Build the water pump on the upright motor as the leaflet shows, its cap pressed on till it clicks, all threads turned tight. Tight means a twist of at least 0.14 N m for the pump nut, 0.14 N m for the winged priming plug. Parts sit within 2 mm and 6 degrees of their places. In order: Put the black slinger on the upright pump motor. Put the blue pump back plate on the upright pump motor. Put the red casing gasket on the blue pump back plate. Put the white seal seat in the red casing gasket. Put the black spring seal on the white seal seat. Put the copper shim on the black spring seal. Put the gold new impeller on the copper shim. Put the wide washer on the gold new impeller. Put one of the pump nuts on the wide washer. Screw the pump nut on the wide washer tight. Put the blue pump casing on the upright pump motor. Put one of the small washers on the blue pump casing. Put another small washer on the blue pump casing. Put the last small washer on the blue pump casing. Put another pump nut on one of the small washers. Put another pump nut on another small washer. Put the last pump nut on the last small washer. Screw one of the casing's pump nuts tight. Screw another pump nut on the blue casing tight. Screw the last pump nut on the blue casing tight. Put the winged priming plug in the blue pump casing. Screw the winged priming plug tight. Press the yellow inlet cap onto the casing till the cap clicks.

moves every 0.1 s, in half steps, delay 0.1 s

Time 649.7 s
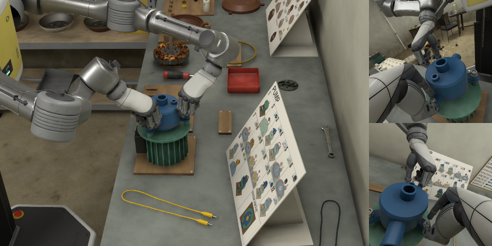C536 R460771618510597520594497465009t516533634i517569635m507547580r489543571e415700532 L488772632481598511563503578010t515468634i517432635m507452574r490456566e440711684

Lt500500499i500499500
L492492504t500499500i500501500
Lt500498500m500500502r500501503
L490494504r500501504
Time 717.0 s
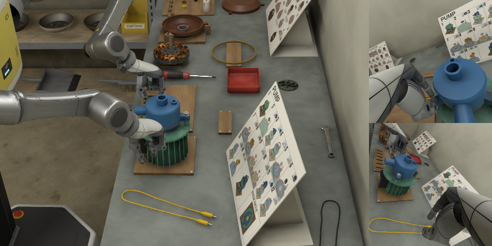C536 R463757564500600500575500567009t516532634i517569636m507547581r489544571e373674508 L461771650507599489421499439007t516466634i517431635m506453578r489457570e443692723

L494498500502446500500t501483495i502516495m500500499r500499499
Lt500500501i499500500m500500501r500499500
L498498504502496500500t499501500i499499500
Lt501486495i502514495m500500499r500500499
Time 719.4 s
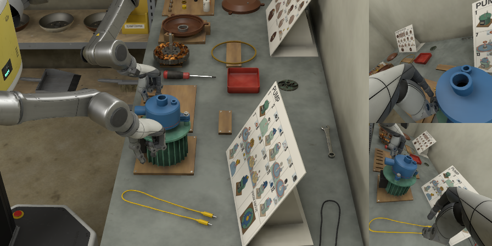C536 R463757564500600500575500567009t516532634i517569636m507547581r489544571e372674508 L461771650510599492444499417001t517462633i517435634m507453579r489457570e444695716

L500498504502538498500t500496499i501503499m500500501r500500501e496462510
L500498506500578500500t501484494i503516494m500500499r500500499
L500498506500598500500t503471487i505528487m500500496r500500497
L502500506498604500500t503471487i505528487r500500497
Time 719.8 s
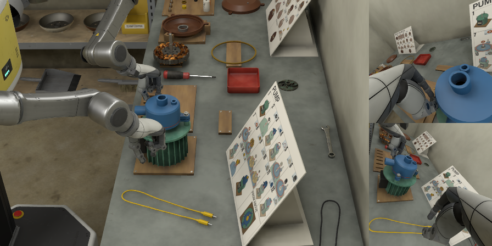C536 R463757564500600500575500567009t516532634i517569636m507547581r489544571e373674508 L461771650507599490420500441000t517460633i518436634m507453578r489457569e442689725

L502498504498604500500t503473488i504526488m500500497r500500497
L500498504498596498500t502479492i503519492
L500498504498560498500t501492498i501506498m499500500r500500501e481498558
L498498502498514500500t500500499i500499500m500500502
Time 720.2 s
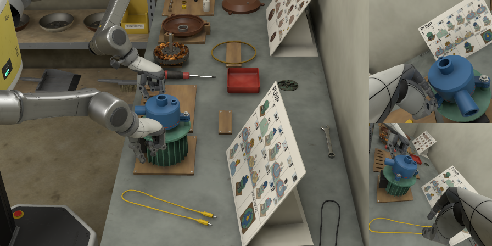C536 R463757564500600500575500567009t516532634i517569636m507547581r489544571e372674508 L461771650499599489400500506000t517460633i518437634m507453575r489456566e438688742

L498498500498460500500
L496500500498420500500t500500499i500499500e523514428
L496500500500402500500
L494498500500396500500t499501501i498497501m499500504r500500503e522516402
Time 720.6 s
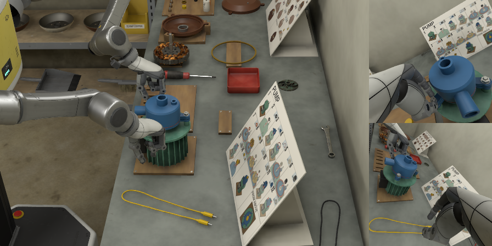C536 R463757564500600500575500566009t516532634i517569636m507547581r489544571e373674508 L461771650503599487404499472003t516463633i518435634m507453577r489456568e441691730

L494498500502396500500t500496500i499502500m500500502r500500502
L496498500504404500500t501488497i501510497m500500499r500499499
L496500500504440500500t503476491i504523491m500500496r500500497
L498498500502486500500t503474488i504523489r500500497e500486476
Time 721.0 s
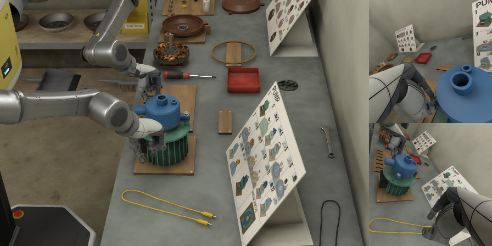C536 R463757564500600500575500567009t516532634i517569636m507547581r489544571e373673508 L461771650510599493446499416000t517461633i518437634m507453577r489456568e444695716

L500498504500540500500t502477490i503522490m500500497r500500497e494464512
L500496506500580500500t502476490i503523490m500500497r500500497e493480560
L502496506500598500500t503473489i505525489m500500497r500500497
L502498504498602498500t503473489i505525489m500500497r500499497
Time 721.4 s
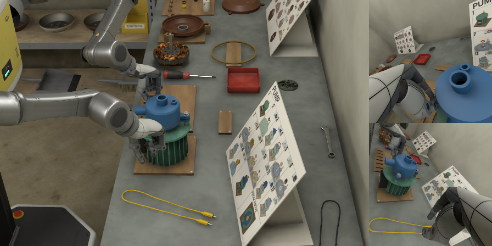C536 R463757564500600500575500567009t516532634i517569636m507547581r489544571e373674508 L461771650506599490419499441000t517460633i517437634m507453574r489456565e442690725

L500498504498602498500t502475489i504522490m500500497r500499497e476490596
L500498502498596498500t502482493i503516494
L500496502498560500500t501494498i500506498m500500501r500501501
Lt500501500i496501499m500500502r500501502
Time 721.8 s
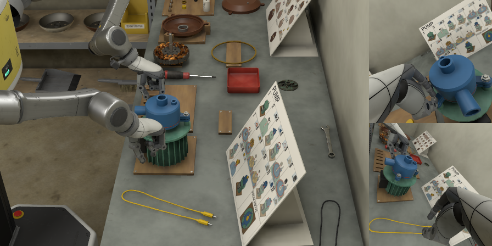C536 R463757565500600500575500567009t516532634i517569636m507547581r489544571e372674508 L461771651500599488400500506000t517460633i521436635m507453570r489455562e438688742

Li499500499
Lt500501500i499500500
L498498502i499500500
Lt500501500i499499500
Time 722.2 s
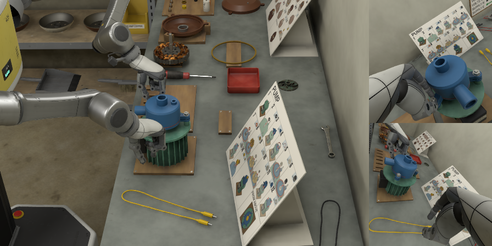C536 R463757564500600500575500566009t516532634i517569636m507547581r489544571e372674507 L461771650499599488400500509003t516463634i518435635m507453572r489456564e438689743

Lt500501500i499499499
hold
L498500502500480500500t500501500
L496500502500444500500t499503500i499498501m500500502r500500503e519506448
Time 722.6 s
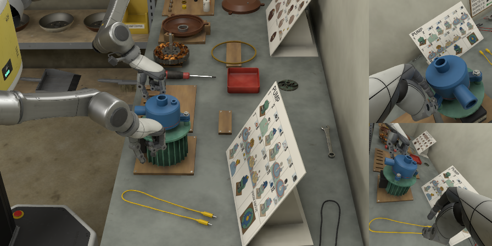C536 R463757564500600500575500567009t516532634i517569636m507547581r489544571e372674508 L461771650499599487400500504004t516464634i517434634m507453572r489456564e438689742

L494498500500418500500i500499501
L494498498502408498500t500503500i500499501m500501504r500500505e524512406
L494500498502406500500t500500501m500500506r500500505
L496498500502406500500t500496499i500503499e515518414
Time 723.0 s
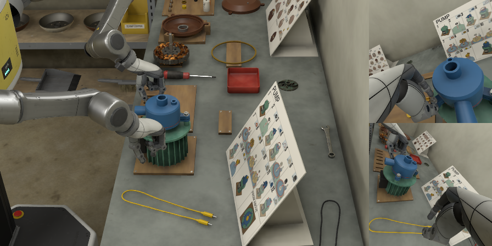C536 R463757564500600500575500567009t516532634i517569636m507547581r489544571e373674508 L461771650506599488412499452008t516467634i517432635m507454576r489456568e443692725

L494498502502426500500t500500501i499500500
L494498500504462500500t500498500i500503500r500500501
Lt500498501i500502501
Lt500498500
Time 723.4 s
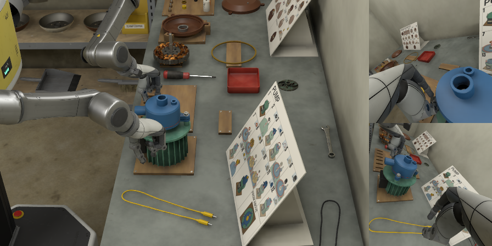C536 R463757564500600500575500567009t516532634i517569636m507547581r489544571e373673508 L461771650510599492440500420005t516465634i517434635m507453580r489456571e444694717

Lt501487496i502511496m500500499r500500498
L498498502t501484494i502515494m500500496r500500497
L500498502500520500500t500491497i501508497r500500497
L500498504498558500500t501488496i502512496m500500497r500500497
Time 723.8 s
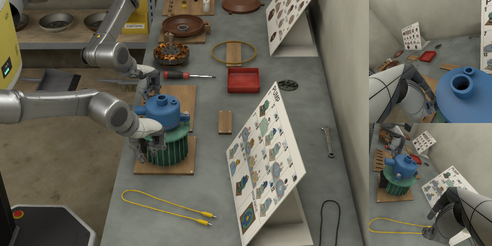C536 R463757564500600500575500567009t516532634i517569636m507547581r489544571e373673508 L461771650509599493436500423000t517461633i517437635m507453577r489456569e444694717

L500498504498584498500t501483494i503517493m500500497r500500497e489482570
L500498504498594498500t501482493m500500497r500500497
L502498504500596500500t501481493i503518493m500500497r500500497e479484590
L502498502500596500500t501482493m500500497r500499497
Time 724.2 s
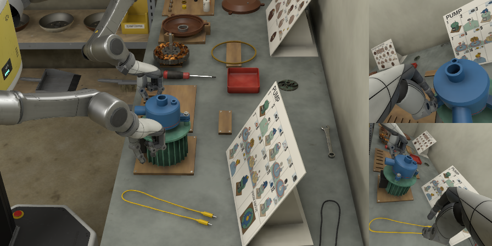C536 R463757564500600500575500567009t516532634i517569636m507547581r489544571e372674508 L461771650504599489405500469000t517461633i517437634m507453574r489456565e441690733

L500498502498574500500t501491497i502509497m500500499r500500499
Lt500499500i500499500m500500502r500500502
L498498502496484500500t500501500m500500502e504500492
L496498500498438500500i500499500
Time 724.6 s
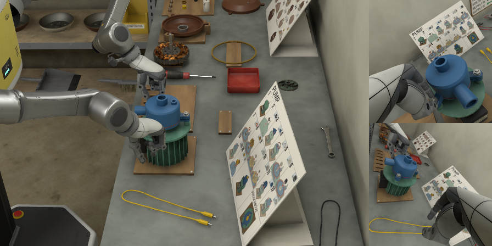C536 R463757564500600500575500566009t516532634i517569636m507547581r489544571e373674508 L461771650499599488400500508001t517462634i517436635m507453573r489456565e439689741

L496498500500408500500t500500499e525512410
L494500498500398500500t500500499i500499500
L494498498502396500500t500498500i499501500e518522400
L494498500502396500500
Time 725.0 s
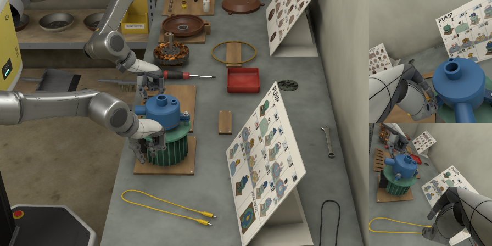C536 R463757564500600500575500567009t516532634i517569636m507547581r489544571e372674508 L461771650507599489421499439004t516464633i517434635m507452574r489456566e443693723

L494498500502420500500t501489497i502511496m499501505r500500504
L496498502504462500500t502476490i504524489m499500502r500500502e503506462
L498498504502512500500t503471486i506530485m500500498r500499498e498470492
L500498504500562500500t502476490i504523490m500500497r500500497
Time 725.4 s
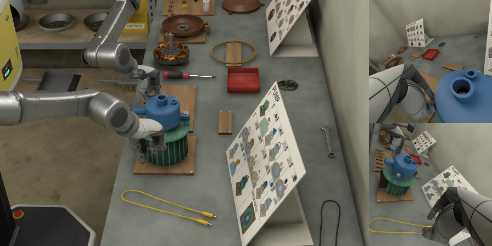C536 R463757564500600500575500567009t516532634i517569636m507547581r489544571e373674508 L461771650510599492442500418000t517460633i517437634m507453575r489456567e444693716

L500498506500592500500t502475488i505525488m500500497r500500497
L500498506500600500500t502475489m500500497r500499497
L502498502500602498500t502477490i499523489m500500497r500499497
L502498502498604500500t503478490i503522490m500500497r500499497
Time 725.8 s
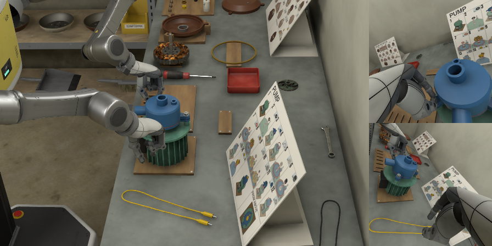C536 R463757564500600500575500567009t516532634i517569636m507547581r489544571e373674508 L461771650504599489406500465000t517460633i518438634m507453572r489455563e441689732

L500496504498580500500t501488496i501511496m500500499r500501500e475494580
Lt500499500i499500500m500500502r500501502
L498498502498486500500t500501500i501500500m500500502
L496498500498438500500i501500500e519512450
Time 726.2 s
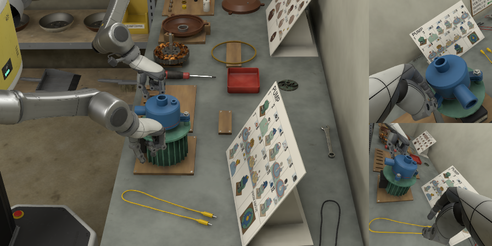C536 R463757564500600500575500566009t516532634i517569636m507547581r489544571e372674507 L461771650500599488400500504002t516462633i518436635m507453572r489456564e439689741

L496500500498408500500t500500499i500500499e525514412
L494498500500398500500
L494498500502396500500t500497499i500502499
L494498500502396500500t500498500i499501500m500500508r500501507e515526410
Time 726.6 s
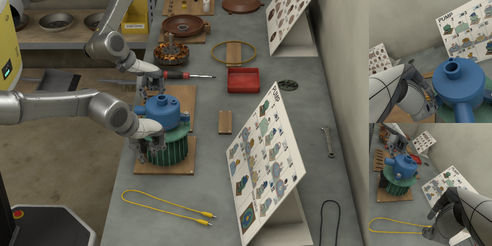C536 R463757564500600500575500567009t516532634i517569636m507547581r489544571e372674508 L461771650507599489421499439003t516464633i518435634m507453572r489456564e443693724

L494500500502420500500t501486496i501512496m500500505r500501505
Lt502474490i503524490m500500501r500500501
L498500502502514500500t504466484i506532483m500500497r500500497e498476494
L500498504502562500500t503467484m500500497r500500497
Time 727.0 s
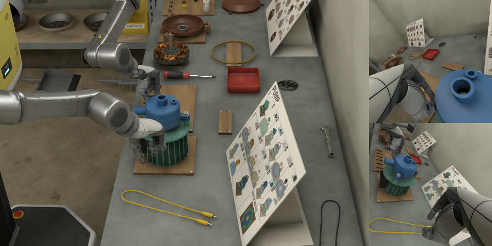C536 R463757564500600500575500567009t516532634i517569636m507547581r489544571e373674508 L461771650510599493445499416000t517460633i524438634m507453576r489456568e444693716

L504496504500590500500t504468483m500500497r500500497
L502498504500600500500t504468484m500500497r500499497
L500498504498602498500t504470485i505528486m500500497r500499497
L500498504498604498500t503472487i505526488m500500497r500499497
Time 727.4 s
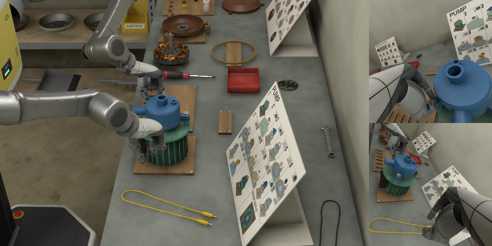C536 R463757564500600500575500567009t516532634i517569636m507547581r489544571e373674508 L461771650504599489406500465000t517460633i518438633m507453572r489456564e441690732

L500498504498582498500t501485495i502514495m500500499r500500499e475494580
Lt500501500i500501500m500500502r500501502
Li501500499m500500502
hold
